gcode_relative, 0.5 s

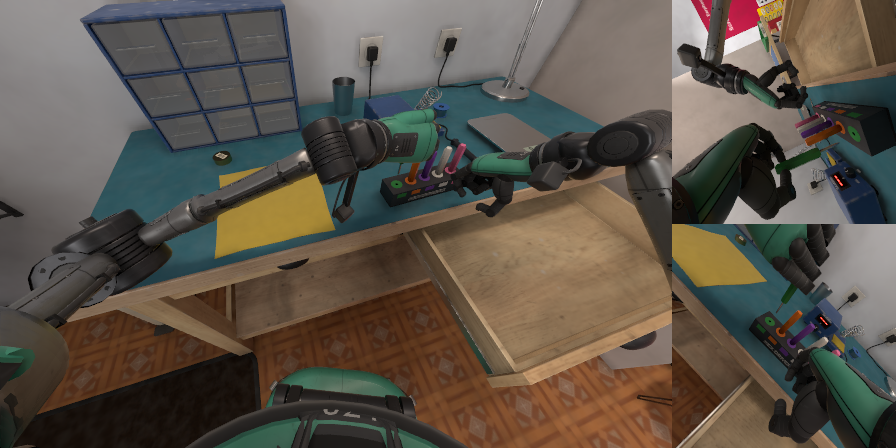R 479 -234 934, 0 0 -100, 82 58 0, 16, tips 18 25 107, 17 68 108, 6 43 74, -10 40 66, -21 39 59. L 542 -92 1041, 95 -14 -29, 14 99 -1, 3, tips 18 -33 107, 19 -58 107, 7 -44 68, -10 -41 60, -21 -40 55. Base. Head 5 44. Camera 141 7 1274, 61 6 -79, 9 -100 -1

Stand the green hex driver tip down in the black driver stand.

T1 G91 G1 X0.0 Y0.0 Z0.0 A0.0 B0.0 C0.0 S15.7
T2 G91 G1 X2.7 Y-2.4 Z-22.9 A0.8 B3.1 C0.1 S0.4
